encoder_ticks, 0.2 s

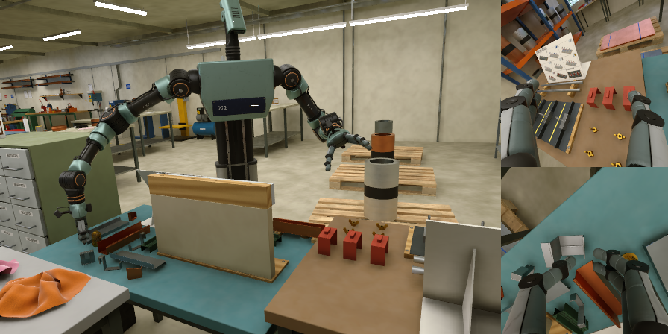R joints -29 65 66 81 -53 135, 241 -669 84, 1 1 -100, -96 -29 -2, 25, tips 0 -21 145, 12 21 147, -12 20 147. L joints -15 35 130 17 -42 76, 535 286 366, 91 -14 -39, -34 -78 -52, 126, tips 0 75 145, 12 -74 147, -12 -74 147. Torso joints 817. Base. Camera 1562 -236 614, -96 18 -23, 20 98 -6
1717,2783,2794,2967,1449,3580,25,0,-21,145,12,21,147,-12,20,147,1874,2452,3523,2237,1565,2912,126,0,75,145,12,-74,147,-12,-74,147,817,0,0,2048

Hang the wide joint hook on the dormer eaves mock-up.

1794,2717,2733,2897,1427,3546,15,0,-18,145,12,17,147,-12,17,147,1874,2452,3523,2238,1565,2912,126,0,75,145,12,-74,147,-12,-74,147,817,0,0,2048
